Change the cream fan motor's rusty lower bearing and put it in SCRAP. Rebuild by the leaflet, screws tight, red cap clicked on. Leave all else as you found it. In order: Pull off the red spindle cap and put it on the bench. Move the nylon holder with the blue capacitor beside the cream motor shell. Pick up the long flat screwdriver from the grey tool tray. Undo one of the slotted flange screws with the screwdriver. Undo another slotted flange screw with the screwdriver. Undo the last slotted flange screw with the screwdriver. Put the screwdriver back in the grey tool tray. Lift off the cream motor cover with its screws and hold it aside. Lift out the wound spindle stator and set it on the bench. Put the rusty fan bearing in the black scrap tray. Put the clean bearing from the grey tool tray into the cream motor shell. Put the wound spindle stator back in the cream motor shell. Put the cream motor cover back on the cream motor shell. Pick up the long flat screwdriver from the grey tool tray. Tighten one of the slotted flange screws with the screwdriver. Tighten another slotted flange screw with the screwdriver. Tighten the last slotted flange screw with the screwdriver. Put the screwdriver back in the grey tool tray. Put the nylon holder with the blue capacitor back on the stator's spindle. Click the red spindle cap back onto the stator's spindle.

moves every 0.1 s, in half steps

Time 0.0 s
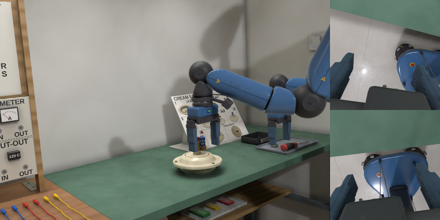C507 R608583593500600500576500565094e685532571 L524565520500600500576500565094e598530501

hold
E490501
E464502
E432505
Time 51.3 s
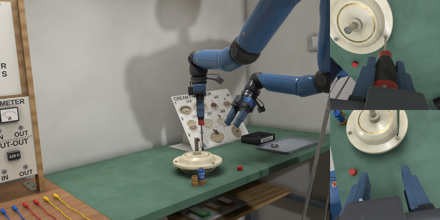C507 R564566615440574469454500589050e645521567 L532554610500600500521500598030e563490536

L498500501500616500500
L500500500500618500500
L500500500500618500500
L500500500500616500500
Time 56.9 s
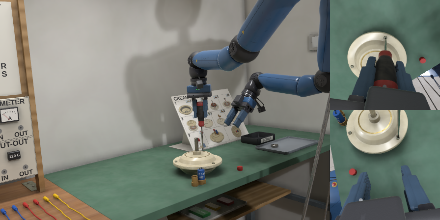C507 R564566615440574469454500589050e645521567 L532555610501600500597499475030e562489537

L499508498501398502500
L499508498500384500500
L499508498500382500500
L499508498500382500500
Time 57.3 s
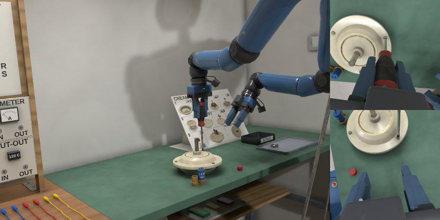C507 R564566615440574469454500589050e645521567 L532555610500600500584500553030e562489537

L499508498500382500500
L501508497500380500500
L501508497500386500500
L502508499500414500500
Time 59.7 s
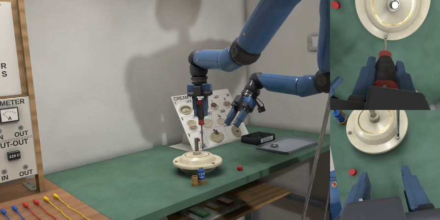C507 R564566615440574469454500589050e645521567 L532553610500600500406500535030e563490536

L486478490498552501500
L477478484500580500500
L471484478500602500500
L469488475500610500500
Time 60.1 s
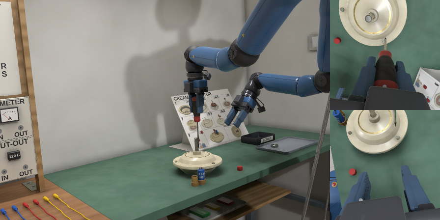C507 R564566615440574469454500589050e645521567 L527549606500600500450500586030e561492534

L469490475500612500500
L470492476499614498500
L470496476500614500500
L471498478500612500500
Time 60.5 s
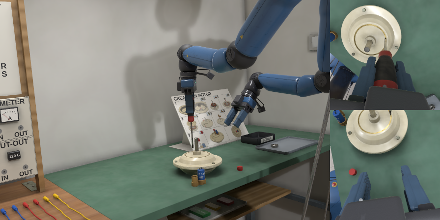C507 R564566615440574469454500589050e645521567 L520548601500600500533500595030e558493531

L470500476498612501500
L470498476500612500500
L470500476500612500500
L470500476500614500500
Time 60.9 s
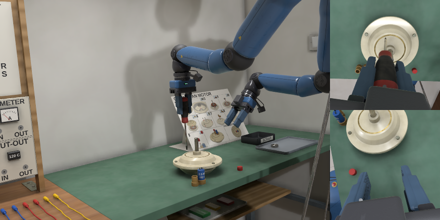C507 R564566615440574469454500589050e645521567 L514548596500600500593500538030e556494528

L471500478500614500500
L471504478500612500500
L473510477501612502500
L472512475501612502500
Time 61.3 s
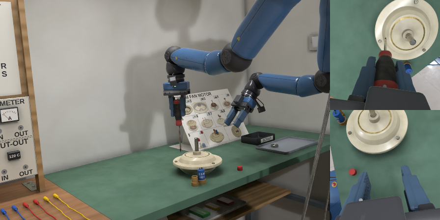C507 R564566615440574469454500589050e645521567 L507550591500600500589500455030e553495525

L473512477500606500500
L479512483500584500500
L485512488500558500500
L493512493500530500500
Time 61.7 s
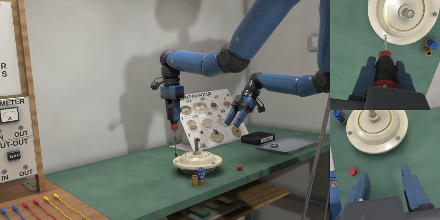C507 R564566615440574469454500589050e645521567 L503553587500600500552500414030e551495523

L499510498500510500500
L502512499
L500510500
L500506500500502500500
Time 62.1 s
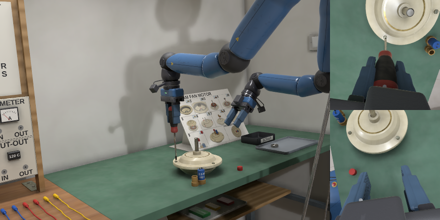C507 R564566615440574469454500589050e645521567 L503555587500600500550500413030e551495523

hold
hold
L500500500500504500500
L500502500500510500500
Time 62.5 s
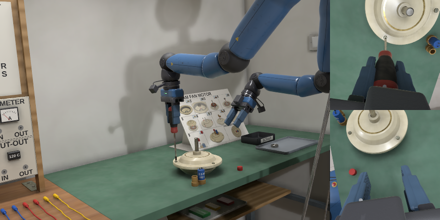C507 R564566615440574469454500589050e645521567 L503555587500600500547500412030e551495523

L500506500
L500510500
L500506500501494502500
L499506498501486502500
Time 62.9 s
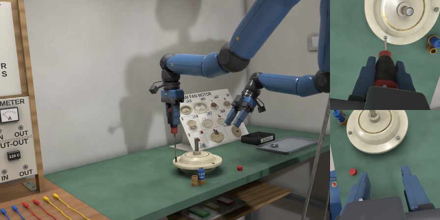C507 R564566615440574469454500589050e645521567 L503556587500600500548500412030e551495524

hold
L498508501500496500500
hold
hold
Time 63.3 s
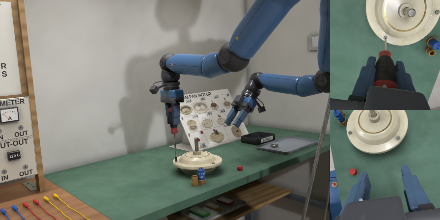C507 R564566615440574469454500589050e645521567 L503556587500600500551499414030e551495524

L500498500501508502500
L499492498501514502500
L500492500500510500500
L500498500
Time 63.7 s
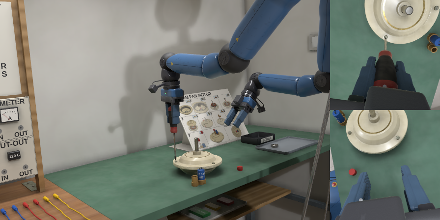C507 R564566615440574469454500589050e645521567 L503555587500600500545500410030e551496523

hold
hold
L502498499
L502500499500502500500
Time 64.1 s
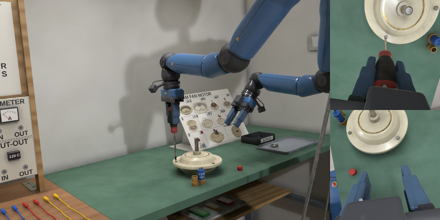C507 R564566615440574469454500589050e645521567 L503555587500600500544500410030e551495523

L502506499500510500500
L500510500500514500500
L500508500500502500500
L500506500500486500500
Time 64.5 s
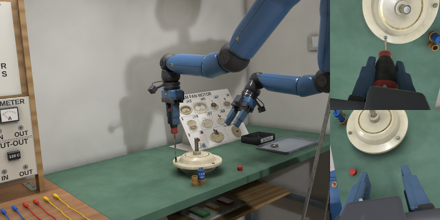C507 R564566615440574469454500589050e645521567 L503556587500600500541500409030e551495524

L500506500500480500500
L500506500500482500500
hold
L499506498500496500500
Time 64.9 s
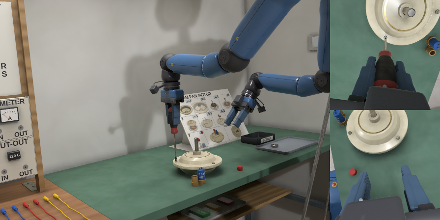C507 R564566615440574469454500589050e645521567 L503556587500600500550500413030e551495524

hold
hold
L500506500500454500500
L500504500500408500500
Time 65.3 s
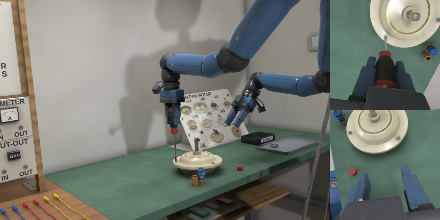C507 R564566615440574469454500589050e645521567 L503556587500600500569500428030e551495524

L499504498500392500500
L499504498500390500500
L499504498500390500500
L499504498500390500500
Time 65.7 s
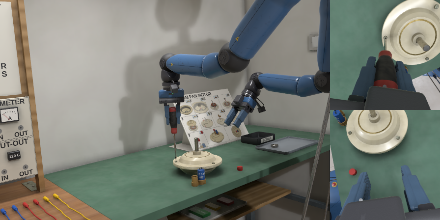C507 R564566615440574469454500589050e645521567 L503556587500600500600500491030e551495523

L499504498500390500500
L499504498500390500500
L500504500500390500500
L502504499498390501500
